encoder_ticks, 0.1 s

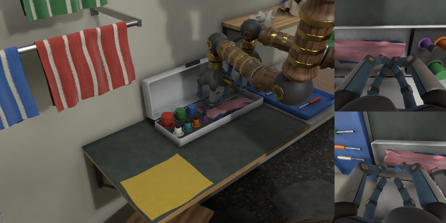R joints -18 3 -8 101 -16 -96 -22, 582 -97 894, 24 -20 -95, 71 71 3, 40, tips 0 -30 179, 29 0 179, 0 29 179, -29 0 179. L joints -47 11 33 87 -7 -92 -32, 609 63 838, 8 0 -100, -70 71 -6, 14, tips 0 17 178, 16 0 178, 0 -17 177, -15 0 178. Torso joints 568. Base. Camera -261 929 1541, 70 -50 -52, -60 -80 -5
1847,2084,1961,3200,1865,951,1792,40,0,-30,179,29,0,179,0,29,179,-29,0,179,1514,2179,2424,3038,1964,1004,1685,14,0,17,178,16,0,178,0,-17,177,-15,0,178,568,0,0,2048

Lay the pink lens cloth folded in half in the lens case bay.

1847,2085,1961,3200,1865,951,1792,40,0,-30,179,29,0,179,0,30,179,-30,0,178,1517,2181,2422,3016,1963,1026,1687,0,0,0,168,-8,0,162,0,7,162,9,0,162,568,0,0,2048
